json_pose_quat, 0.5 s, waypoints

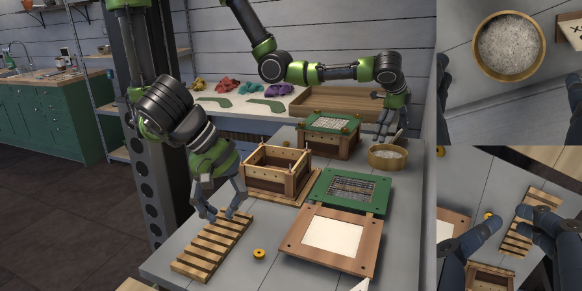R 404 -399 200, 0 1 -100, -88 -48 0, 14, tips 0 -16 145, 12 15 146, -12 15 146. L 635 306 121, 0 0 -100, 42 91 0, 126, tips 0 75 145, 12 -74 147, -12 -74 147. Base. Camera 702 -812 565, -52 75 -40, 84 53 -10
{"right": {"position": [0.404, -0.399, 0.200], "rotation": [0.003, -0.859, 0.512, 0.003], "gripper": 0.014, "thumb": [0.000, -0.016, 0.145], "index": [0.012, 0.015, 0.146], "middle": [-0.012, 0.015, 0.146]}, "left": {"position": [0.635, 0.306, 0.121], "rotation": [0.002, -0.216, -0.976, 0.001], "gripper": 0.126, "thumb": [0.000, 0.075, 0.145], "index": [0.012, -0.074, 0.147], "middle": [-0.012, -0.074, 0.147]}, "base": [0.000, 0.000, 0.000]}

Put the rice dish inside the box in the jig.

{"right": {"thumb": [0.000, -0.016, 0.146]}, "left": {"position": [0.631, 0.310, 0.038], "rotation": [0.000, -0.220, -0.975, 0.000], "index": [0.012, -0.074, 0.146]}}
